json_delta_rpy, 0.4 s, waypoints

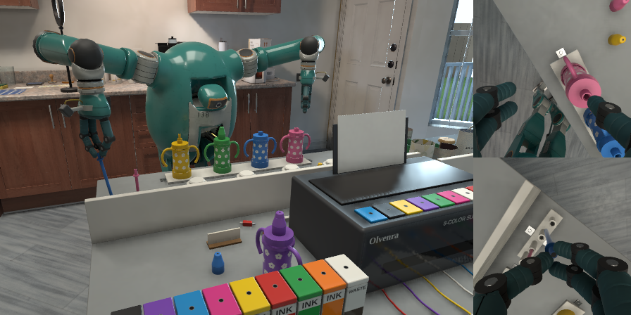R 435 -499 215, 1 0 -100, -90 -43 -1, 0, tips 0 -7 144, 12 9 147, -12 3 144. L 349 313 222, 1 0 -100, 69 -73 1, 75, tips 0 47 145, 12 -46 147, -12 -45 147. Base. Camera 1288 -659 491, -78 53 -35, 56 83 0

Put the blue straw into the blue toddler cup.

{"right": {"position": {"x": -6.4, "y": 33.5, "z": 83.6}, "rotation": {"roll": -0.4, "pitch": 0.5, "yaw": 0.0}, "thumb": {"thumb_x": 0.0, "thumb_y": 6.6, "thumb_z": -2.6}, "index": {"index_x": 0.0, "index_y": -9.0, "index_z": -3.4}, "middle": {"middle_x": 0.0, "middle_y": -1.3, "middle_z": -0.6}}, "left": {"position": {"x": 0.2, "y": 0.0, "z": -0.4}, "grip": 0.60, "thumb": {"thumb_x": 0.0, "thumb_y": 0.9, "thumb_z": 0.0}, "index": {"index_x": 0.0, "index_y": -0.4, "index_z": 0.0}}, "base": {"forward": 0.0, "left": 0.1, "turn_left": 0.0}}
